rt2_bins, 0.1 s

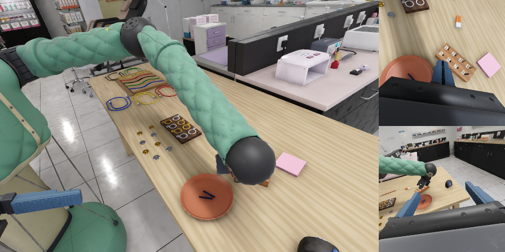R 691 -366 301, 89 40 -22, 43 -90 8, 110. L 900 -42 85, -8 66 -75, 99 11 0, 4. Camera 865 -447 511, -16 80 -57, 99 13 -10

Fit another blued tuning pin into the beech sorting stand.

0 128 128 128 128 128 128 0 132 129 128 139 128 107 255
